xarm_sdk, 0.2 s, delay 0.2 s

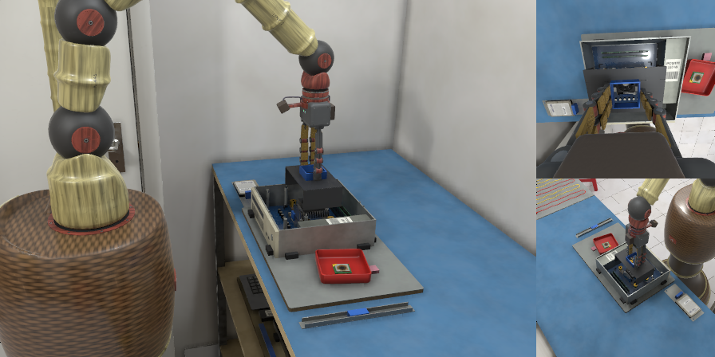R 565 121 164, 1 0 -100, 4 -100 0, 54. Camera 184 -1145 686, 19 90 -39, 98 -20 1
arm.set_servo_cartesian([565.3, 121.1, 164.4, -179.9, -0.6, 2.5])
arm.set_gripper_position(348)

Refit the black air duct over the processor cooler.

arm.set_servo_cartesian([565.3, 120.5, 122.5, -179.9, -0.6, 2.5])
arm.set_gripper_position(323)
